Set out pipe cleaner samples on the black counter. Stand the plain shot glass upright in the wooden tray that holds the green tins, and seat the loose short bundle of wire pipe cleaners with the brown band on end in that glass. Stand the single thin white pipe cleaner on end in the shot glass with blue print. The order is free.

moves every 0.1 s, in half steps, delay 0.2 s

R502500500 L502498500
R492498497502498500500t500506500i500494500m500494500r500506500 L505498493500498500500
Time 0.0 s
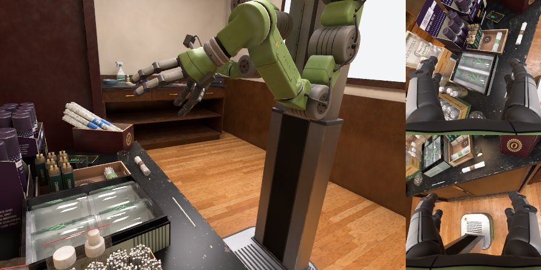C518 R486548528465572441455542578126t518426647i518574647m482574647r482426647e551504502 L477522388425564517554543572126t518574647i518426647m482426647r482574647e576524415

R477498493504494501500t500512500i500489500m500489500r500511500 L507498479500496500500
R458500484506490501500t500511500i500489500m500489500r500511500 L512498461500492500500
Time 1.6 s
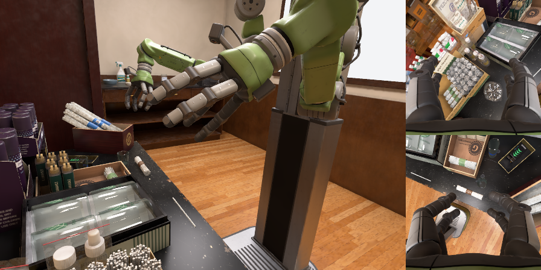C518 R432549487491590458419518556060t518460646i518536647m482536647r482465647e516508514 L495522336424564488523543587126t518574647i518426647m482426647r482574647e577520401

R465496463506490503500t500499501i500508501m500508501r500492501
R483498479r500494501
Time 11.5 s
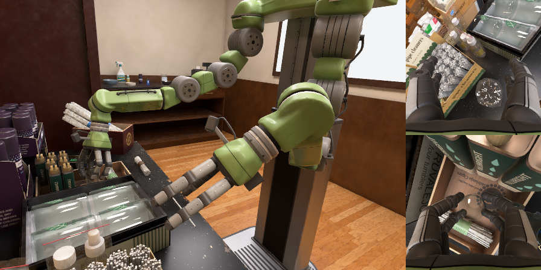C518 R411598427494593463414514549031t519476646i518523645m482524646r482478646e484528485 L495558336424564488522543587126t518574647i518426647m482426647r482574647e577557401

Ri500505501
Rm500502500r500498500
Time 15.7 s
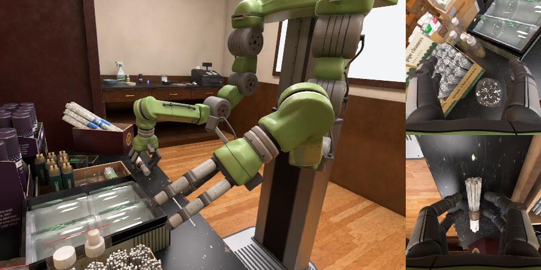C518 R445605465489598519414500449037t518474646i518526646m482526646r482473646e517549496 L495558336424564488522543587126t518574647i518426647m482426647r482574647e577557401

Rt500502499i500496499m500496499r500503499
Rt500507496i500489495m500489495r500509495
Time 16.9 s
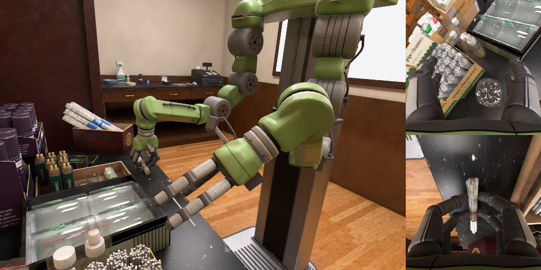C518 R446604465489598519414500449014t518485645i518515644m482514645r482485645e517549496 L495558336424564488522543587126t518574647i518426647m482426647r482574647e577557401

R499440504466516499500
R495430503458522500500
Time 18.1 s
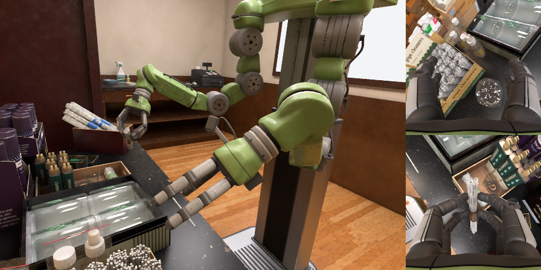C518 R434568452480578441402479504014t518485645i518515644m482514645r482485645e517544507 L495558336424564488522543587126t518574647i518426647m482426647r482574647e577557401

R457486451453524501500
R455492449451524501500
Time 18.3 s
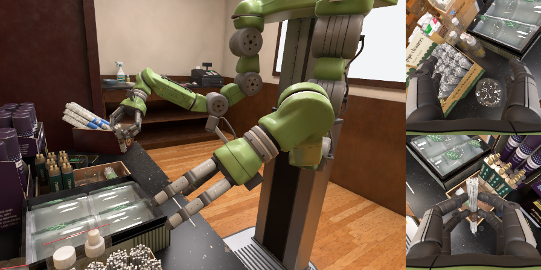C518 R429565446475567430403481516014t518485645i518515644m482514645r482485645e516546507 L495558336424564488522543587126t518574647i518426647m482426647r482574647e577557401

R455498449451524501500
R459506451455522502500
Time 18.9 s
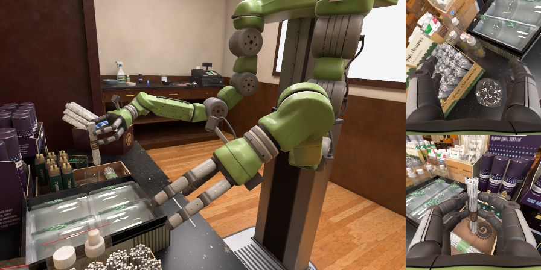C518 R414564430456527415411497545014t518485645i518515644m482514645r482485645e516551506 L495558336424564488522543587126t518574647i518426647m482426647r482574647e577557401

hold
hold
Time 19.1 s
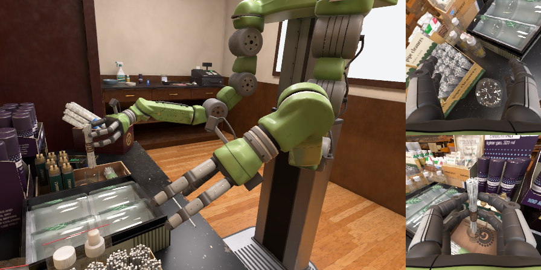C518 R412565428453522415413500549014t518485645i518515644m482514645r482485645e516552505 L495558336424564488522543587126t518574647i518426647m482426647r482574647e577557401

hold
R502500500
hold
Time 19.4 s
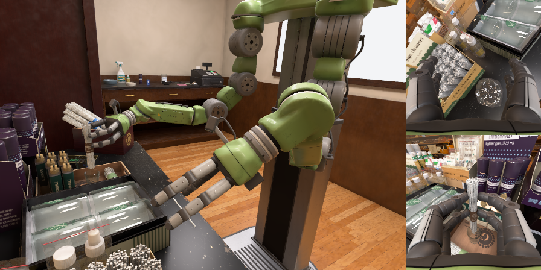C518 R412565428452522415413500549014t518485645i518515644m482514645r482485645e516553505 L495558336424564488522543587126t518574647i518426647m482426647r482574647e577557401

R502500500
hold
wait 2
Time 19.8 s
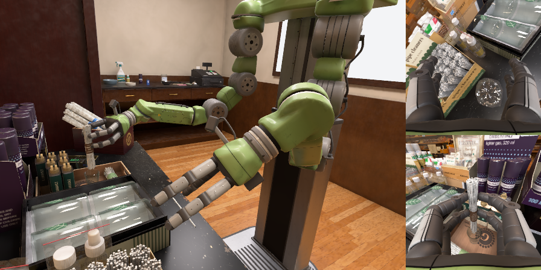C518 R412565428452522415413500549014t518485645i518515644m482514645r482485645e516553505 L495558336424564488522543587126t518574647i518426647m482426647r482574647e577557401

R502514500498502502500
R504530499
R504540499498500502500
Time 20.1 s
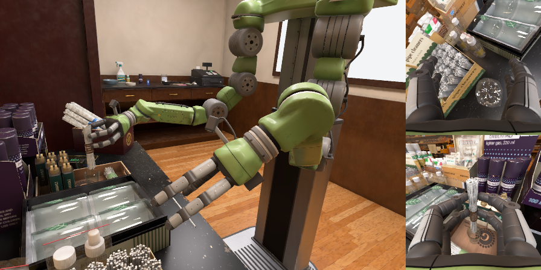C518 R412566428452521415413500549014t518485645i518515644m482514645r482485645e516553505 L495558336424564488522543587126t518574647i518426647m482426647r482574647e577557401

R502542500
R500540502498500500500
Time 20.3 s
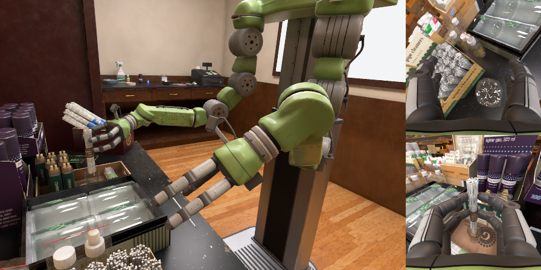C518 R412570427452521415413500549014t518485645i518515644m482514645r482485645e516554505 L495558336424564488522543587126t518574647i518426647m482426647r482574647e577557401

R502536502
R502526502
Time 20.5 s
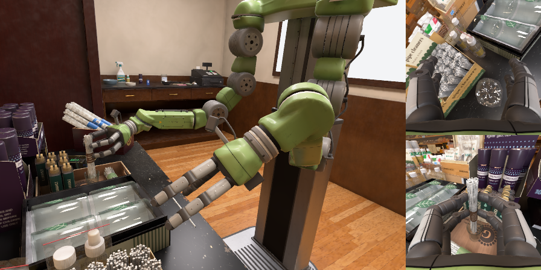C518 R412575427452520415413500549014t518485645i518515644m482514645r482485645e516554505 L495558336424564488522543587126t518574647i518426647m482426647r482574647e577557401

R502518502
R502508502i500488496
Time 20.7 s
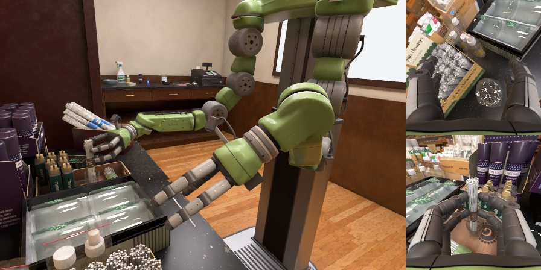C518 R412579427452520415413500549014t518485645i518515644m482514645r482485645e515555505 L495558336424564488522543587126t518574647i518426647m482426647r482574647e577557401

hold
hold
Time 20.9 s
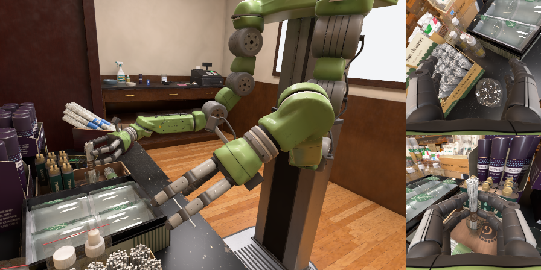C518 R412580427452520415413500549014t518485645i518515644m482514645r482485645e515555504 L495558336424564488522543587126t518574647i518426647m482426647r482574647e577557401

R500498500
hold
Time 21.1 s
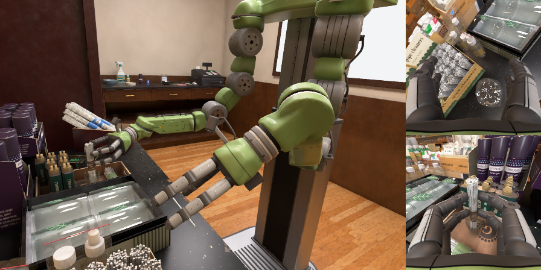C518 R412581428452520415413500549014t518485645i518515645m482514645r482485645e515555504 L495558336424564488522543587126t518574647i518426647m482426647r482574647e577557401

hold
R502502502
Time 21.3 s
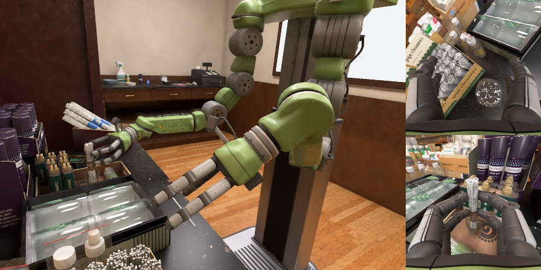C518 R412580427452520415413500549014t518485645i518515645m482514645r482485645e515555504 L495558336424564488522543587126t518574647i518426647m482426647r482574647e577557401

R502506502
R502510500
R504514501
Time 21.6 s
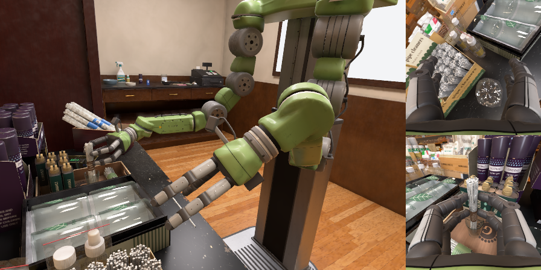C518 R412581427452520415413500549014t518485645i518515645m482514645r482485645e515555504 L495558336424564488522543587126t518574647i518426647m482426647r482574647e577557401

R502498502
R502498502
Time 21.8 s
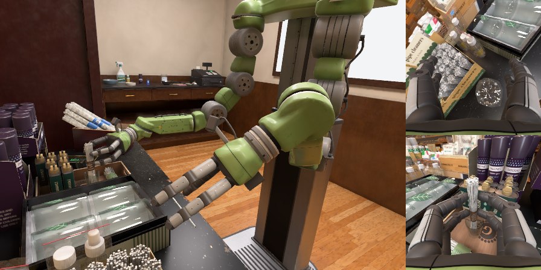C518 R412581427452519415413500549014t518485645i518515645m482514645r482485645e515555504 L495558336424564488522543587126t518574647i518426647m482426647r482574647e577557401

hold
hold
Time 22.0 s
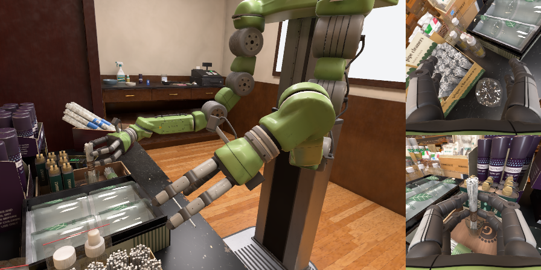C518 R412581427452519415413500549014t518485645i518515645m482514645r482485645e515555504 L495558336424564488522543587126t518574647i518426647m482426647r482574647e577557401

hold
hold
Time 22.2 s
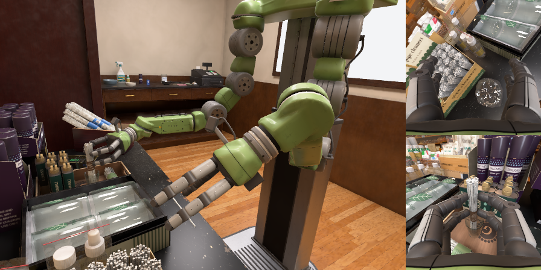C518 R412581427452520415413500549014t518485645i518515645m482514645r482485645e515555504 L495558336424564488522543587126t518574647i518426647m482426647r482574647e577557401

Ri500489496m500488495r500512495
Rt500497502i500501502m500500502r500500501
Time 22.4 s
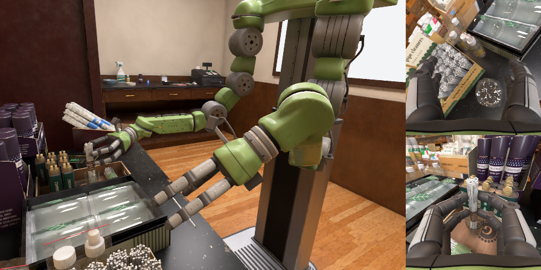C518 R412581427452520415413500549014t518485645i518515645m482514645r482485645e515555504 L495558336424564488522543587126t518574647i518426647m482426647r482574647e577557401

Rt500474507i500522507m500520506r500480506
Rt500454505i500545505m500538506r500461506
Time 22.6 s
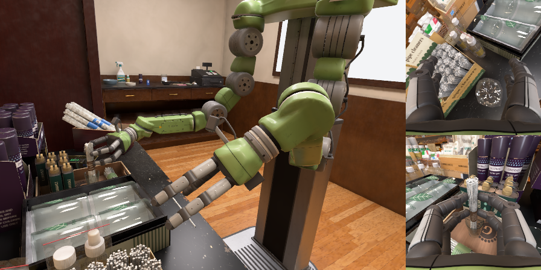C518 R412581427452520415413500549014t518485645i518515645m482514645r482485645e515555504 L495558336424564488522543587126t518574647i518426647m482426647r482574647e577557401

Rt500453500i500547501m500554500r500446500
Rt500466495i500536496m500542496r500458496
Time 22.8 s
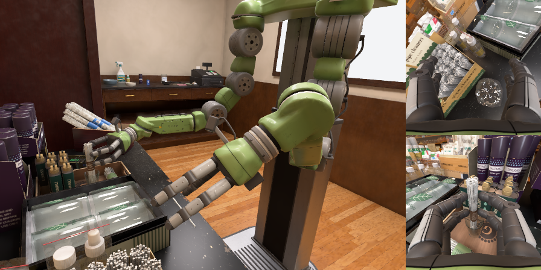C518 R412581427452520415413500549025t518479648i518519648m482518647r482482647e515555504 L495558336424564488522543587126t518574647i518426647m482426647r482574647e577557401

Rt500483496i500522495m500525495
Rt500492498m500510497
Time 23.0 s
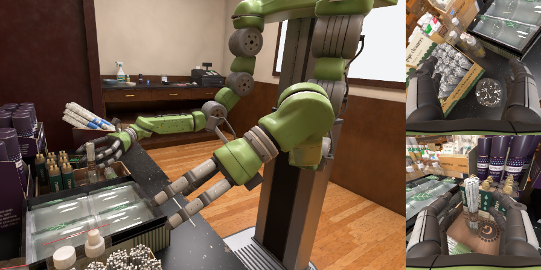C518 R412581427452520415413500549092t518444651i518552652m482549652r482451652e515555504 L495558336424564488522543587126t518574647i518426647m482426647r482574647e577557401

hold
Rt500498499
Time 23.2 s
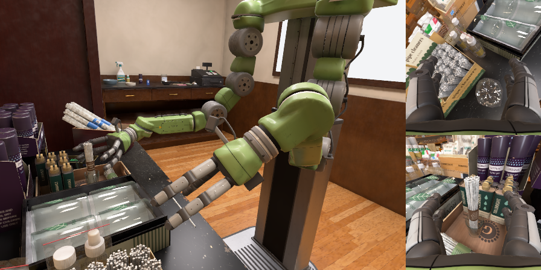C518 R412581427452520415413500549123t518429648i518568648m482570648r482429648e515555504 L495558336424564488522543587126t518574647i518426647m482426647r482574647e577557401

hold
Rt500501500
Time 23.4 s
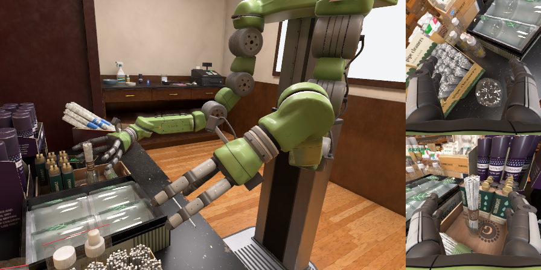C518 R412581427452520415413500549126t518426647i518573647m482573647r482427647e515555504 L495558336424564488522543587126t518574647i518426647m482426647r482574647e577557401

R507496509t500507500i500495500m500494500r500506500
R515492524t500513500i500489500m500489500r500511500
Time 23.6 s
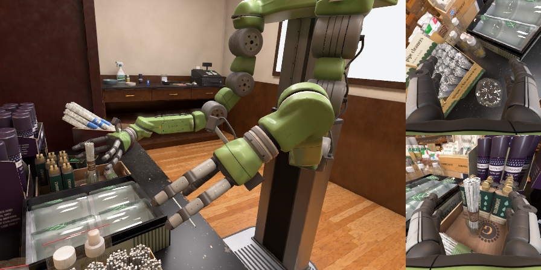C518 R412581427452520415413500549126t518426647i518573647m482574647r482427647e515555504 L495558336424564488522543587126t518574647i518426647m482426647r482574647e577557401

R531486539504498501500t500511500i500489500m500489500r500511500
R547482551510494501500t500509499i500490499m500490499r500510499
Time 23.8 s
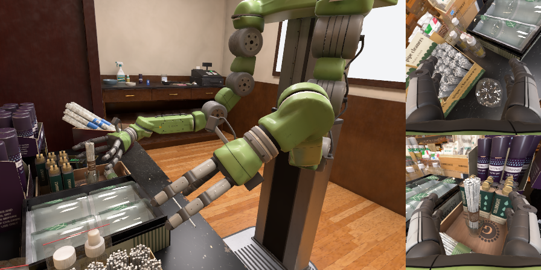C518 R413581428452520415413500549126t518428647i518572647m482572647r482428647e516555505 L495558336424564488522543587126t518574647i518426647m482426647r482574647e577557401

R565480542522488501500t500506499i500490499m500490499r500511499
R580478520536482501500t500505500i500489500m500490500r500511500
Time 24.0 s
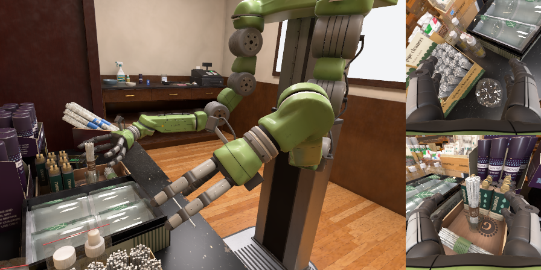C518 R415579432452521415413500549110t518437647i518563647m482564647r482437647e519556507 L495558336424564488522543587126t518574647i518426647m482426647r482574647e577557401

R586480494544478500500t500505500i500488500m500488500r500512500
R585484474547476499500t500507500i500488497m500488498r500513496
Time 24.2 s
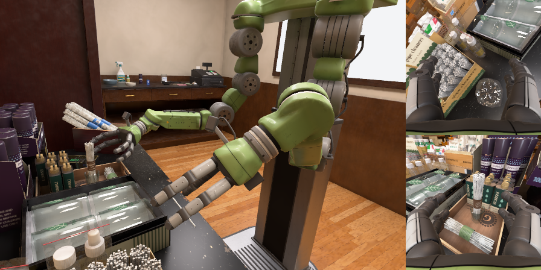C518 R422578437455527415411496545100t518442646i518558647m482558647r482443647e525557509 L495558336424564488522543587126t518574647i518426647m482426647r482574647e577557401

R582488462547476499500t500508500i500488494m500489495r500512493
R581492455546476501500t500508500i500488487m500488488r500512486
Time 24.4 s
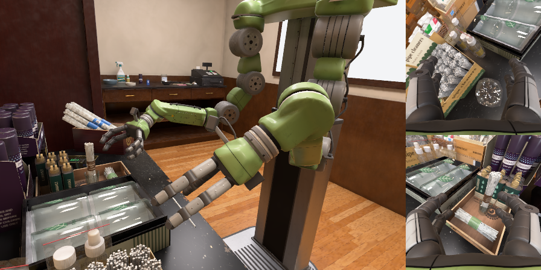C518 R432576437462541417408488537091t518444646i518551647m482552647r482450647e530555510 L495558336424564488522543587126t518574647i518426647m482426647r482574647e577557401

R580496451546476501500t500508498i500488487m500487486r500512488
R578500449547478499500t500509494i500489490m500489489r500511491
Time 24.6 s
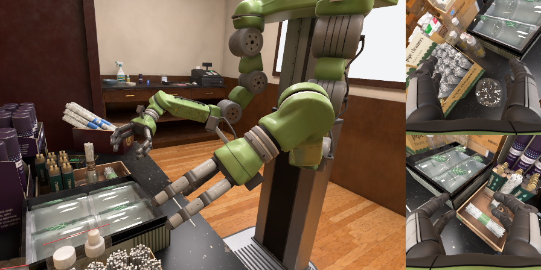C518 R441575433469555423405483526077t518449646i518542644m482543645r482459643e532553509 L495558336424564488522543587126t518574647i518426647m482426647r482574647e577557401

R577506447547478499500t500509491i500489496m500490495r500511497
R575510446547476499500t500510488i500490499m500491499r500509499
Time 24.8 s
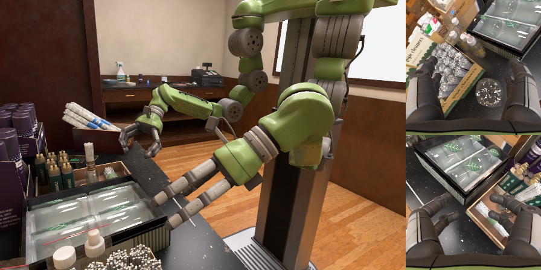C518 R450575428475568431403479515064t518454646i518534635m482534636r482467634e532551507 L495558336424564488522543587126t518574647i518426647m482426647r482574647e577557401

R575512444547476499500t500511490i500488500m500488500r500511500
R575514444546476501500t500509493i500494499m500494499r500506499
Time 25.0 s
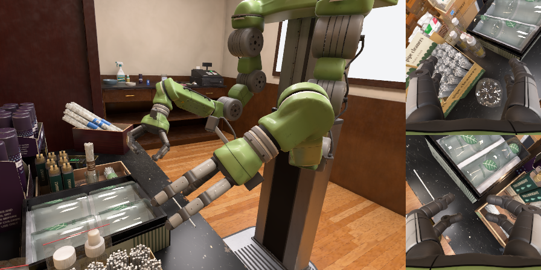C518 R458576422480579442403477503052t518461641i518528631m482529631r482473631e530549503 L495558336424564488522543587126t518574647i518426647m482426647r482574647e577557401

R573518444546476501500t500508497i500494499m500494499r500505499
R571522444547478499500t500507499
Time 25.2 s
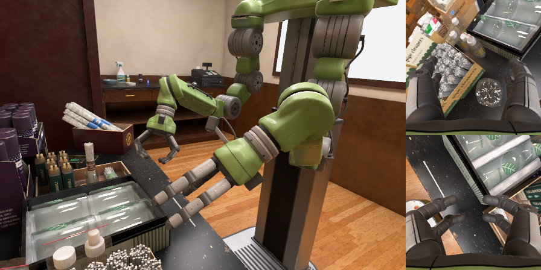C518 R467578416484588456403478491038t518468634i518522631m482523631r482479631e528546497 L495558336424564488522543587126t518574647i518426647m482426647r482574647e577557401

R571526444545478498500t500507500m500497500r500502500
R569534445545478498500t500505500
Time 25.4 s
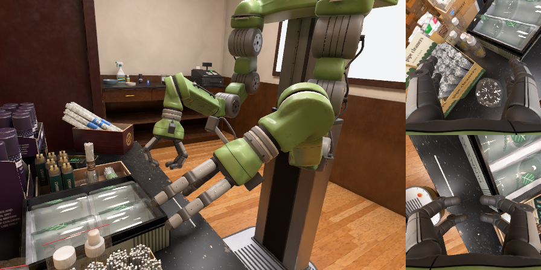C518 R475581411487595471404480478030t518473631i518518631m482519631r482482630e526542489 L495558336424564488522543587126t518574647i518426647m482426647r482574647e577557401

R560544452542478500500t500505500
R548552463540480500500t500505500
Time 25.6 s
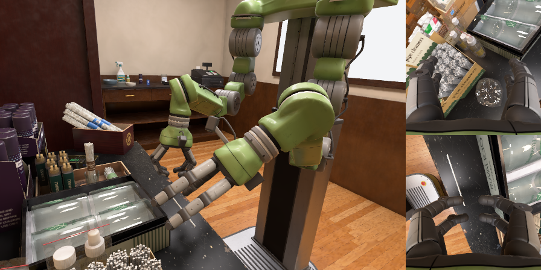C518 R482584404489599487407485467023t518477631i518516630m482517630r482483630e525538479 L495558335424564487522543587126t518574647i518426647m482426647r482574647e577557401

R531550478530486500500t500502499i500496499m500496499r500504499
R513538492518490501500t500502500i500500501m500499500r500500501
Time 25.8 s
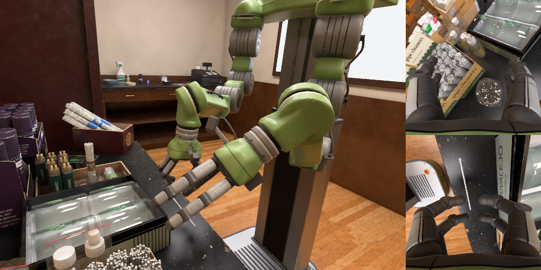C518 R489589399489599503410492458020t518480631i518516630m482516630r482484630e525533468 L495558335424564487522543587126t518574647i518426647m482426647r482574647e577557401

R504524503508494499500t500502499i500497499m500496499r500504499
R501508504t500501501i500502501m500502501r500498501
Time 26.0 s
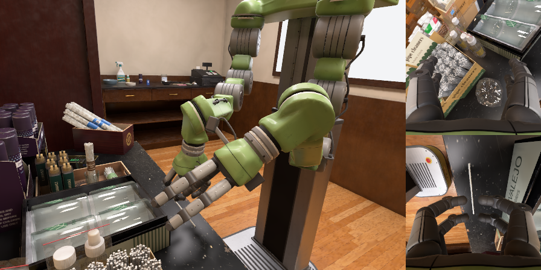C518 R493595396489598516412498452016t518483630i518515630m482516630r482484630e525530460 L495558335424564488522543587126t518574647i518426647m482426647r482574647e577557401

hold
hold
